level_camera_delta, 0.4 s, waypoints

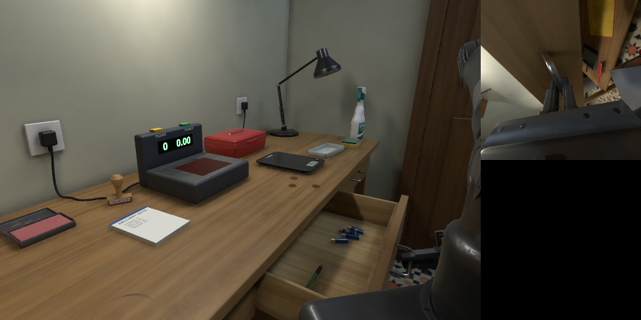R 395 427 577, -93 29 22, 25 95 -17, 10. Camera 480, 0 29 96, 100 0 0

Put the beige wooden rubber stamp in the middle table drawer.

R501499500501500499524
